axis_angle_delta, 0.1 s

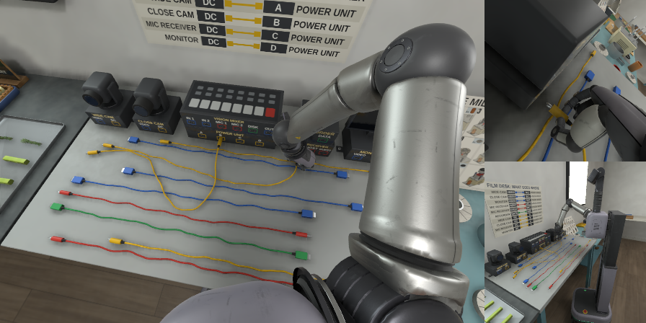R 443 -248 16, 23 13 -96, -35 -91 -20, 2, tips 15 28 90, 16 47 91, 6 38 53, -8 36 47. Base. Head -10 59. Camera 118 -14 622, 51 -9 -86, -17 -98 0

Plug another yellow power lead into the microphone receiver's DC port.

position: 1.6 -0.6 0.0; rotation: 0.59 -0.81 0.01 0.4; gripper: 0.0; thumb: 0.2 1.2 -0.6; index: 0.2 -1.2 -0.8; middle: 0.0 0.0 0.0; ring: 0.0 0.0 0.0
base: 0.0 0.0 0.0
